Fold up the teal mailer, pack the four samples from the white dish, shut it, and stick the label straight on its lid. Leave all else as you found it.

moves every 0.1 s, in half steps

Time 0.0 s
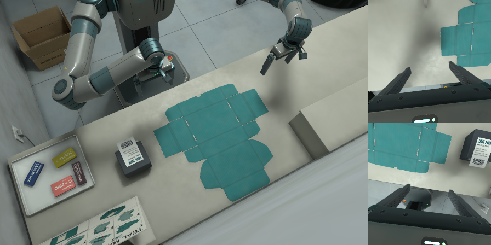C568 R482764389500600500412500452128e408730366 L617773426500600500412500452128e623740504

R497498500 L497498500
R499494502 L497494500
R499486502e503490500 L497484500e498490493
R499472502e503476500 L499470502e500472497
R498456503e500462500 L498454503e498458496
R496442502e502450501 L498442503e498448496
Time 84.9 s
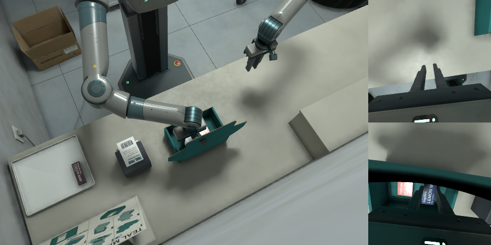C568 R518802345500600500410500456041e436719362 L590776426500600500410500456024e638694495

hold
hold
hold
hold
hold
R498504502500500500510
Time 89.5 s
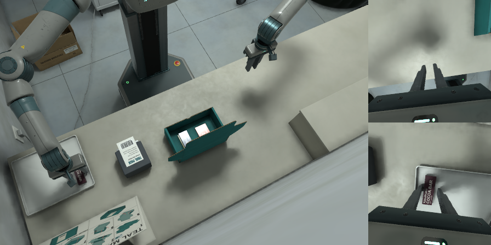C568 R401808307500600501410500457051e364712379 L590776426500600500410500456024e638694495

hold
hold
R500498502500500500460
R500498502500500500460
R500498502500500500464
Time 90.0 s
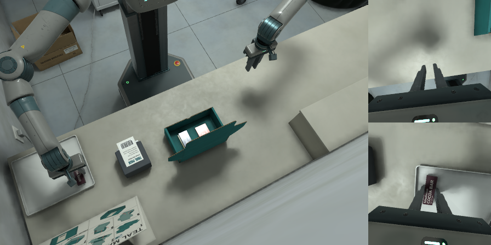C568 R400808307500600500410500457033e364712380 L590775426500600500410500456024e638694495

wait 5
R498498502
hold
hold
R509454505
R521410508
R550374514
R576374527e503452490
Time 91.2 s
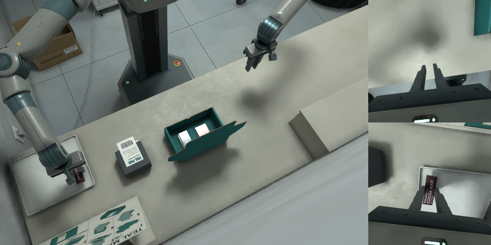C568 R403797308500600500410500457033e362708380 L590775426500600500410500456024e638694495

R605402536
R628434541
R647464547
R657480550500498500500
R659486551
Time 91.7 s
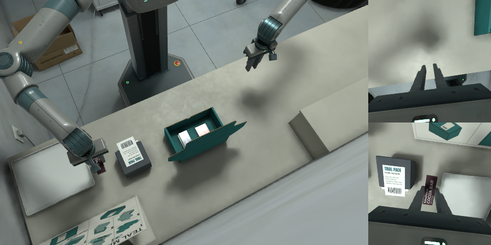C568 R429783316499600500410499457033e369704375 L590776426500600500410500456024e638694495

R659488551e585508455
R659490551e595506454
R659490551e603504455
R659490551502498498500e614506456
R662490553
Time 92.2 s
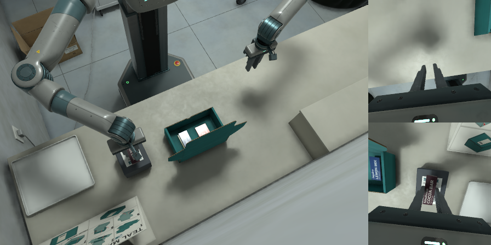C568 R463781326499600500410499456033e388705366 L590775426500600500410500456024e638694495

R660490553500498498500
R658494555
R654496560e630512478
R653500562e635508484
R651500564e638510491
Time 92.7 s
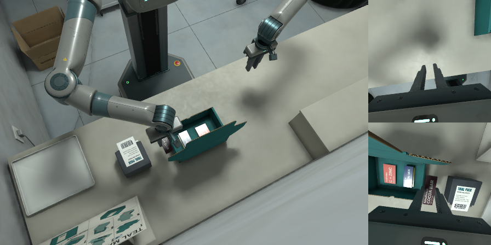C568 R496781338500600500410500456033e414707360 L590775426500600500410500456024e638693495

R651502564e641512499
R649502567e646512507
R647506565e647512514
R632520559e631516520
R611540549
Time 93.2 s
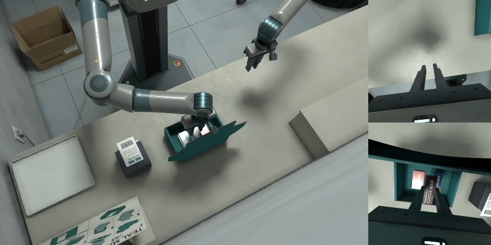C568 R528782351499600500410500456033e444709361 L590776426500600500410500456024e638693495

R573578534
R541606519
R513610508
R500594504
R496558500
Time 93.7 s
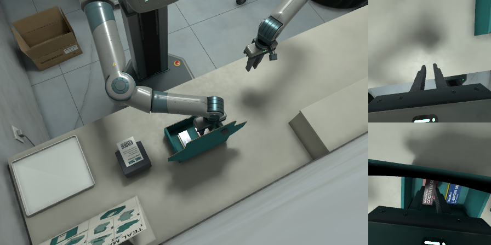C568 R538801355500600500410500456033e454720366 L590776426500600500410500456024e638694495

hold
hold
hold
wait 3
R496498500
R494498501
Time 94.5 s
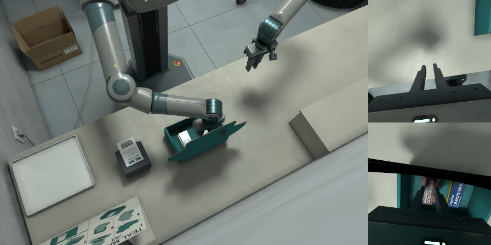C568 R538805355500600500410500456033e454722367 L590776426500600500410500456024e638694495

hold
hold
hold
hold
R498498500500500500511
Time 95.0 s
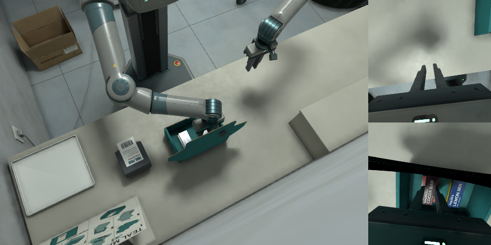C568 R538805355500600500410500456034e454722367 L590776426500600500410500456024e638694495

hold
hold
hold
R496470502e505480495
R496420502e498450486
R487380495 L495498495498502500500
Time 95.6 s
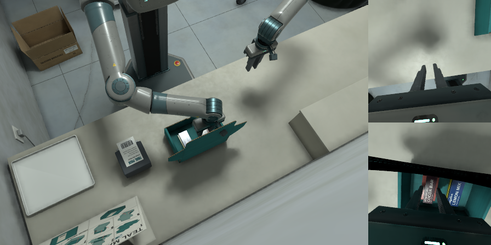C568 R538801355500600500410500456044e454719366 L590776426500600500410500456024e638694495

R469372490 L492496483496508502500
R439398477 L485494461493516505500
R403434461 L478494438489524509500
R375466449 L472494421485532512500
R358484443e373488485 L467492409484536514500
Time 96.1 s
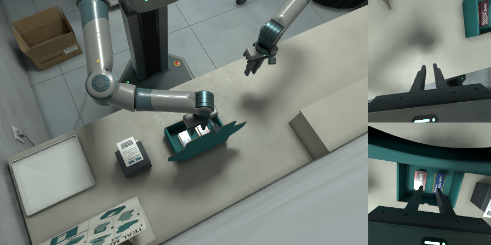C568 R524782349500600499410500456044e439709361 L588775417495600495406493468024e637695491

R352490441502498500500e370488492 L467490407482540514500
R352490441e373486497 L467490407482540514500
R362488444502490496500e376492505 L469492409482538514520
R381486448501480490500e384492510 L469492411482538514500
R404482455502464480500 L471490413482536514500
